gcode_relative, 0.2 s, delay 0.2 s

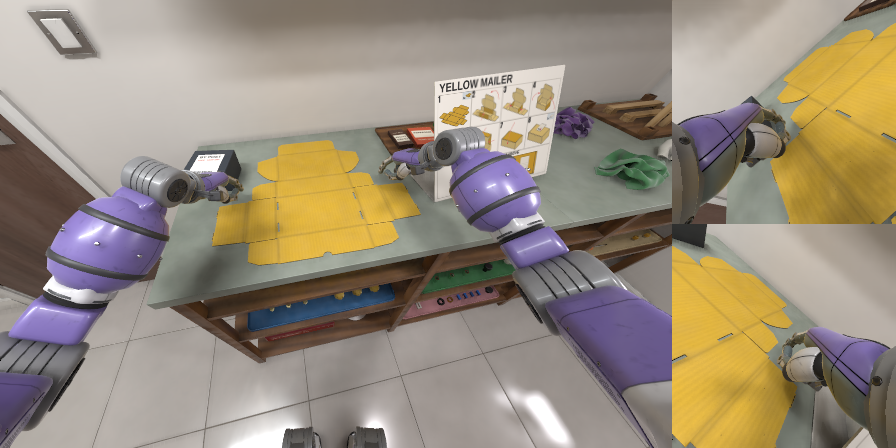R 666 -174 895, 9 4 -99, 91 41 10, 0, tips 33 78 94, 29 110 121, 5 40 64, -10 38 59. L 575 280 894, 11 0 -99, -99 0 -11, 0, tips 32 -78 94, 29 -110 121, 6 -40 64, -10 -38 59. Base. Head 0 50. Camera 160 0 1317, 64 0 -77, 0 -100 0

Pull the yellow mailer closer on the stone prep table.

T1 G91 G1 X-2.0 Y-0.8 Z-12.8
T2 G91 G1 X-1.4 Y-0.7 Z-12.3
